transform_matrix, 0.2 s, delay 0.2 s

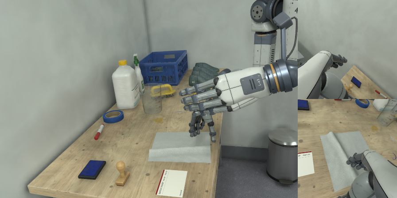R 378 -164 104, 20 21 -96, 13 -97 -19, 85, tips 15 -3 124, 21 96 126, 4 98 125, -12 98 122, -28 98 106. L 508 24 364, 11 -92 -37, -99 -11 -3, 96, tips 15 12 123, 21 -106 124, 4 -106 125, -13 -107 122, -28 -104 102. Camera 849 467 568, -38 -85 -36, -89 45 -12
right matrix: 0.972 0.131 0.196 0.378 0.089 -0.973 0.212 -0.164 0.218 -0.188 -0.958 0.104; gripper: 0.085; thumb: 0.015 -0.003 0.124; index: 0.021 0.096 0.126; middle: 0.004 0.098 0.125; ring: -0.012 0.098 0.122; little: -0.028 0.098 0.106
left matrix: 0.019 -0.993 0.115 0.508 -0.369 -0.113 -0.922 0.024 0.929 -0.025 -0.369 0.364; gripper: 0.096; thumb: 0.015 0.012 0.123; index: 0.021 -0.106 0.124; middle: 0.004 -0.106 0.125; ring: -0.013 -0.107 0.122; little: -0.028 -0.104 0.102

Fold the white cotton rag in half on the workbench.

right matrix: 0.993 0.106 0.045 0.376 0.106 -0.994 0.004 -0.166 0.046 0.001 -0.999 0.070; gripper: 0.050; thumb: 0.015 0.016 0.124; index: 0.021 0.078 0.126; middle: 0.004 0.079 0.125; ring: -0.012 0.079 0.122; little: -0.027 0.084 0.109
left matrix: 0.019 -0.993 0.114 0.508 -0.369 -0.113 -0.923 0.024 0.929 -0.025 -0.369 0.364
